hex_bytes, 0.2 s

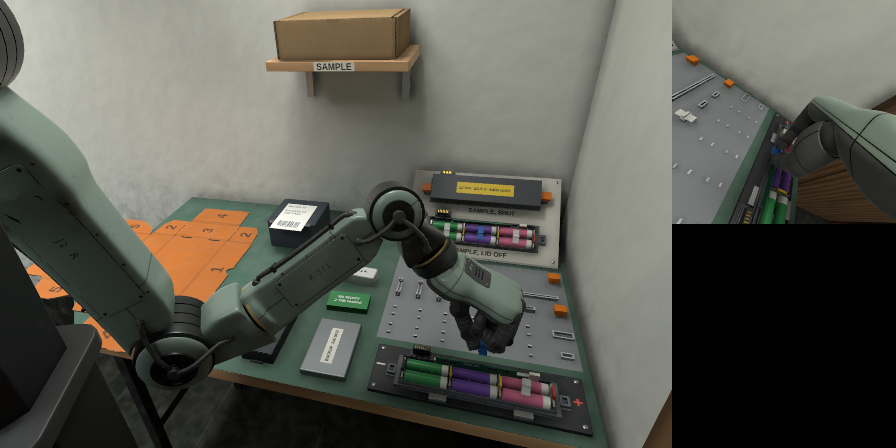R 195 504 472, 6 100 -1, 93 -6 -35, 0, tips 19 42 149, 22 68 151, 8 54 76, -13 51 68. Base. Camera 578, -3 51 86, 100 6 0

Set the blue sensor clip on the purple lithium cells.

6A17B586D800800800FFF800800800800800800800800800800800800800800800
